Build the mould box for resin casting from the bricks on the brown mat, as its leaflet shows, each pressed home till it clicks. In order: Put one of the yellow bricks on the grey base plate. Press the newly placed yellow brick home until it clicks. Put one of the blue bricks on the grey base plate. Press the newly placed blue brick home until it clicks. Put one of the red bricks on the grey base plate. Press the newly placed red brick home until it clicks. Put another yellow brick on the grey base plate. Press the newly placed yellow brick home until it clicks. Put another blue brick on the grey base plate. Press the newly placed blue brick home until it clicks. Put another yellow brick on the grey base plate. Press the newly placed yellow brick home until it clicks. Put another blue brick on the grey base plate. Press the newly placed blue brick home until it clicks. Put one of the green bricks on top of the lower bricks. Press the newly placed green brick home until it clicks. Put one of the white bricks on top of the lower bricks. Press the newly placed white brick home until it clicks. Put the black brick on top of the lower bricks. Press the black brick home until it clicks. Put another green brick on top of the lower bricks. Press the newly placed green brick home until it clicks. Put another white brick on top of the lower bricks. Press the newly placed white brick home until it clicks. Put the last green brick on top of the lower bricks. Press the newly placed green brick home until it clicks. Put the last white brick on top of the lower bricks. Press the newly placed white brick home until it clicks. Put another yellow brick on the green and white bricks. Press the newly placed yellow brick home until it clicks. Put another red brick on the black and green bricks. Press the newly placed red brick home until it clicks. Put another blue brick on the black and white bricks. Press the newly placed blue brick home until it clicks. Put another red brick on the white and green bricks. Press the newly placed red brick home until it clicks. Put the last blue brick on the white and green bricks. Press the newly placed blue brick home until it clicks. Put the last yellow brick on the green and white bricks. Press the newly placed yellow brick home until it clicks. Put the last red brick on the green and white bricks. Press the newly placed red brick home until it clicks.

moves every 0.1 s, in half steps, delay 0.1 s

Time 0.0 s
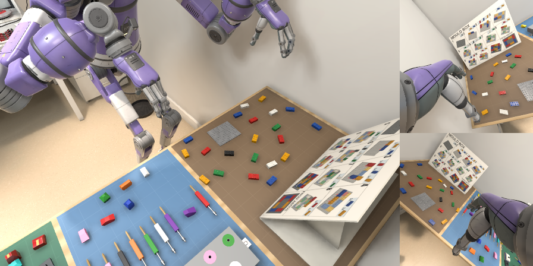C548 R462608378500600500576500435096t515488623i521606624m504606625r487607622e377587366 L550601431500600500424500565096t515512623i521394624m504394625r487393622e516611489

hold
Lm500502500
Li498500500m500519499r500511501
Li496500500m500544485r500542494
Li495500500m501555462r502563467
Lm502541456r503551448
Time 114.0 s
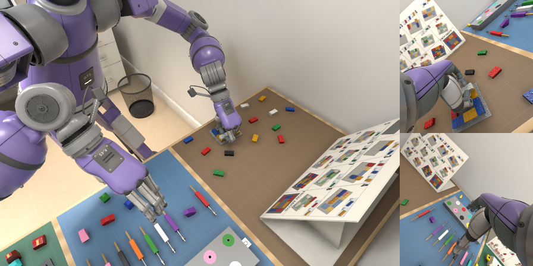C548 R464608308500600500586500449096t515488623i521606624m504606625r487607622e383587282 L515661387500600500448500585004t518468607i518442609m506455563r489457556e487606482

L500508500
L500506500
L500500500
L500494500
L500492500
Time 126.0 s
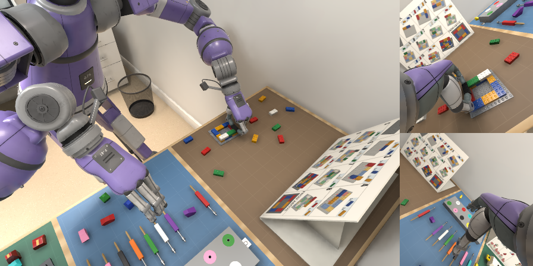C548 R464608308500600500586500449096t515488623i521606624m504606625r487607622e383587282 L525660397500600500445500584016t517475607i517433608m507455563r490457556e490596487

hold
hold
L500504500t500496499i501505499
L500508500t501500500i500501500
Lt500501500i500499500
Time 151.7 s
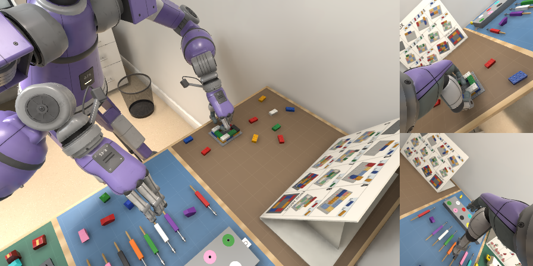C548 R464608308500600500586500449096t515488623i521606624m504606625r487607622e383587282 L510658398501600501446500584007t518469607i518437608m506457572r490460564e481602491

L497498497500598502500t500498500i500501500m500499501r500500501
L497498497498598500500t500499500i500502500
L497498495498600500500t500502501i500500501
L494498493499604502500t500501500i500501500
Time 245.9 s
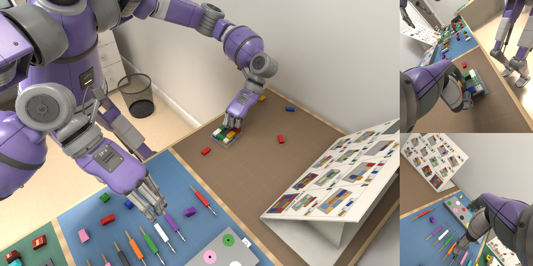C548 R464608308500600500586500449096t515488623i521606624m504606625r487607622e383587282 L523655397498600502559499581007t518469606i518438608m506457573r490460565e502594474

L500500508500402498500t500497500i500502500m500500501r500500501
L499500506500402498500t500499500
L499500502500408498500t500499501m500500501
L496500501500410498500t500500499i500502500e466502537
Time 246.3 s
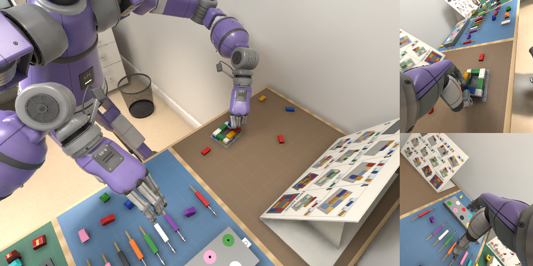C548 R464608308500600500586500449096t515488623i521606624m504606625r487607622e383587282 L523655399498600502494498600004t517467606i518440608m506457574r490460566e495588487

L496500501500410498500t500501500i500501500e454540524
L499502502499402496500t500500501i500499500e440578508
L503500505499404496500t500499501i500499500
L505498505499438496500
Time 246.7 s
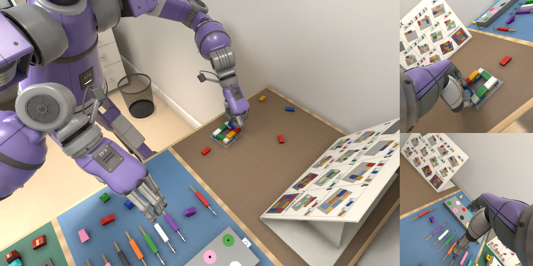C548 R464608308500600500586500449096t515488623i521606624m504606625r487607622e383587282 L523655399499600500435499576004t517467607i518439608m506457574r490460566e485600489

hold
hold
hold
hold
L500508500
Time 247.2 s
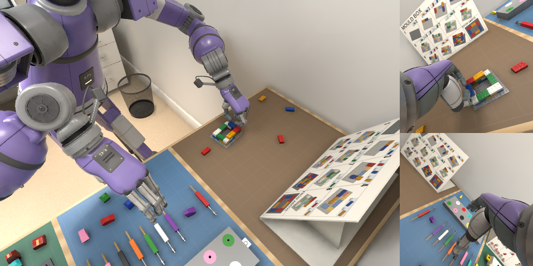C548 R464608308500600500586500449096t515488623i521606624m504606625r487607622e383587282 L523655399500600500427500569003t518466607i518439608m506457574r490460566e484602489

L500516500
L498526500
L496532501
L495534503t500501501
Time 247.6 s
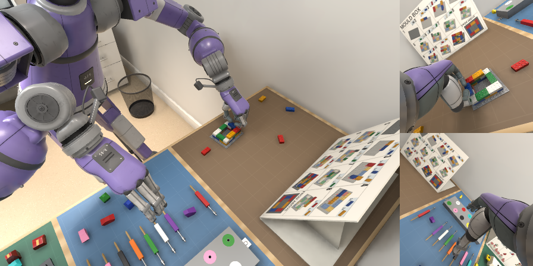C548 R464608308500600500586500449096t515488623i521606624m504606625r487607622e383587282 L523657399501600499428501569002t517465605i518440606m506457574r490460566e483603488

L495534503
L495534503t500499501i500501501m500500499r500500499
Lt500497501i500503501m500500497r500500497
Lt501496500i501504500
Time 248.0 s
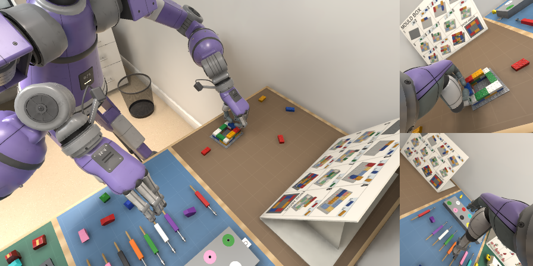C548 R464608308500600500586500449096t515488623i521606624m504606625r487607622e383587282 L524658399502600499427502569000t517464603i519441604m506456573r490460565e483604488

Lt501497501i500504501m500500497r500500497
Lm500500497r500500497
Lm500500497r500500497
L493520504
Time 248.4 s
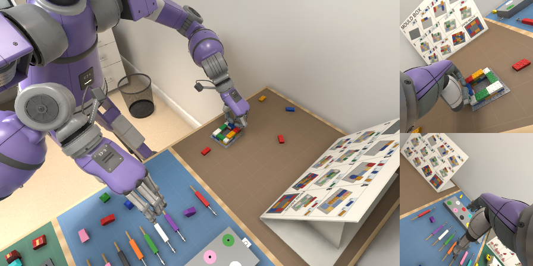C548 R464608308500600500586500449096t515488623i521606624m504606625r487607622e383587282 L524658399502600499427502569000t518461602i519442603m506456569r490460561e483604488

L494512501t500501502i500502502m500500497r500500497
L494506501t500501502i500501502m500500497
L496500501t500502502i500500502m500500497r500499498
Lt500502502i500499502m500499498
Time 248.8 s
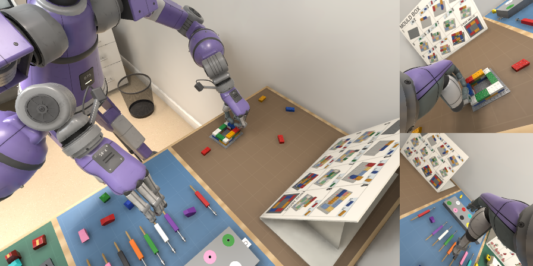C548 R464608308500600500586500449096t515488623i521606624m504606625r487607622e383587282 L523658399501600500427501569000t518461603i519443604m506456566r490460558e483604488

L500502500t500503502i499499502m500499500r500498500
Li499498502m500500502r500499502
Lt500503502m500501504r500500503
L500500502m500500502r500501503
L500490502t499506502i499494502m500500502r500501503
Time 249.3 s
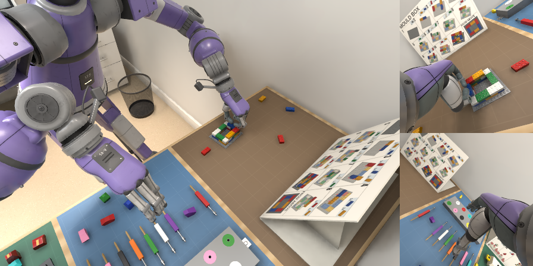C548 R464608308500600500586500449096t515488623i521606624m504606625r487607622e383587282 L523658399500600500428500569000t518463605i519443606m507457568r490459560e484604488

L504478499500502500500t498512503i498486502m500499503r500501504
L525470492500514500500t498517501i498483501m500499504r500501505
L550470484500528500500t498513501i498487500m500500505
L580482474500544502500t500509501
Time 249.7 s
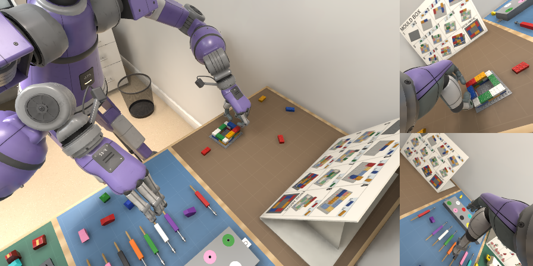C548 R464608308500600500586500449096t515488623i521606624m504606625r487607622e383587282 L527653398500600500432500573021t516477607i517427608m507456571r490460565e488600487

L604494469500556502500t500504499
L615500464500562500500t500502499
L613504464498564499500
L599518468498558499500
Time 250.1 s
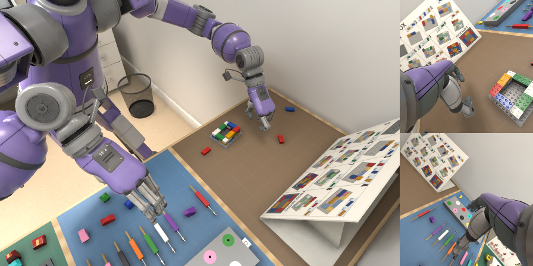C548 R464608308500600500586500449096t515488623i521606624m504606625r487607622e383587282 L545652393499600501460499592028t516483607i516423608m507456574r490460566e497599477

L580534474500548498500
L559548481500534498500
L538552489500522498500
L518536498501510498500
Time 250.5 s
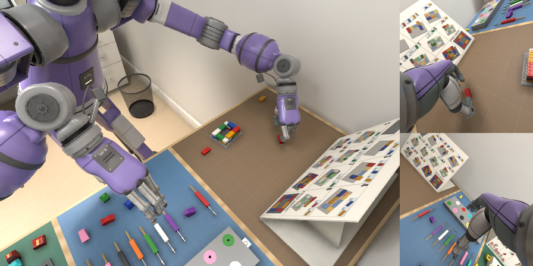C548 R464608308500600500586500449096t515488623i521606624m504606625r487607622e383587282 L563659386499600499496501600028t516483607i516423608m507456574r490460566e506602452

L506514501
hold
L500502502
L500502502500500500500t501498500i501503500
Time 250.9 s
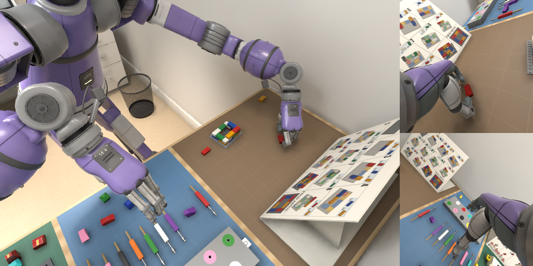C548 R464608308500600500586500449096t515488623i521606624m504606625r487607622e383587282 L564662386500600500498500600028t516483607i516423608m507456574r490460566e507602450

L500512502t501495500i501505500
L499520502t501495500i501505500
L499518502t500496500i500505500
Lt500498500i500505500
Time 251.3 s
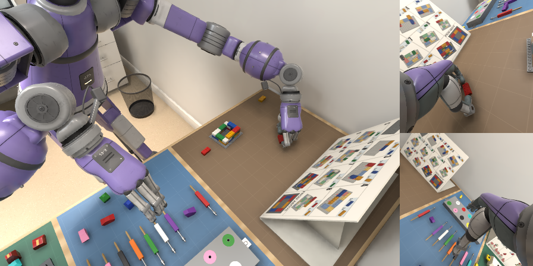C548 R464608308500600500586500449096t515488623i521606624m504606625r487607622e383587282 L564665387500600500499500600022t516479607i517428608m507456574r490460566e506603449

Lt500498500i500505500
Li501505500
Lt500500499i500501500
Lt500498499i500503499r500500499
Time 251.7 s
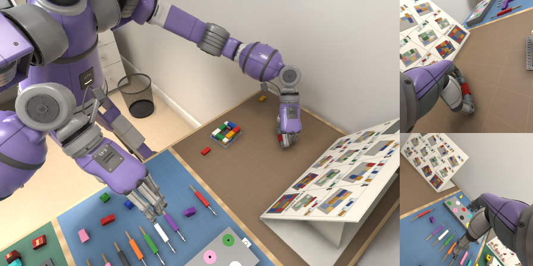C548 R464608308500600500586500449096t515488623i521606624m504606625r487607622e383587282 L564665387500600500498500600018t516477607i517433608m507456574r490460566e506603449

Lt501494498i501505497m500500497r500500497
L500498500t501493498i501507496
L501486498m500500497r500500497
L497470497500498500500t500492498i501509497m500500497r500500497
